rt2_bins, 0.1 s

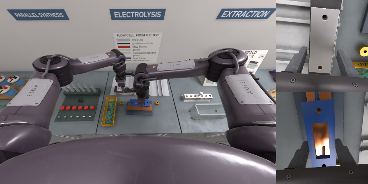R 416 -20 955, 0 0 -100, 100 -2 0, 49. L 571 118 930, 0 0 -100, -100 1 0, 57. Base. Head 0 57. Camera 127 1 1546, 54 0 -84, 0 -100 0

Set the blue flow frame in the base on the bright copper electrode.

0 128 128 127 128 128 128 156 128 128 128 128 128 128 123 128 128 128 128 128
